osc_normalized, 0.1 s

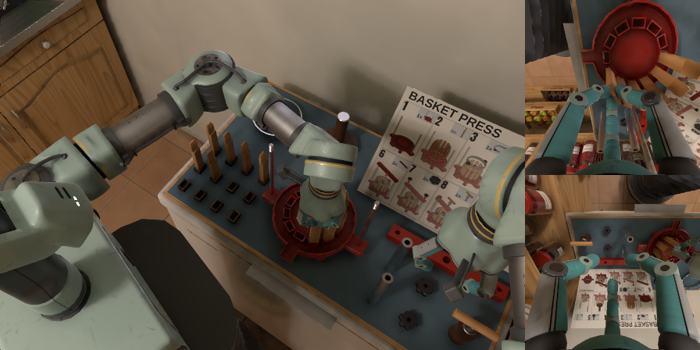R 488 -286 363, 0 0 -100, 23 97 0, 44, tips 0 -30 146, 26 15 146, -26 15 147. L 456 -49 185, 3 3 -100, 69 73 4, 4, tips 0 13 148, 7 -5 147, -7 -5 147. Base. Camera 141 -289 990, 31 42 -85, 78 -63 -3

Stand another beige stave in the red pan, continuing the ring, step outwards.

[0.000, 0.000, 0.000, 0.000, 0.000, 0.000, 0.38, 0.000, 0.000, 0.000, 0.000, 0.000, 0.000, 0.000, 0.000, 0.000, -0.003, 0.000, -0.009, -0.010, 0.009, 0.000, 1.00, 0.000, 0.000, 0.000, 0.000, 0.000, 0.000, 0.000, 0.000, 0.000, 0.000, 0.000, 0.000]
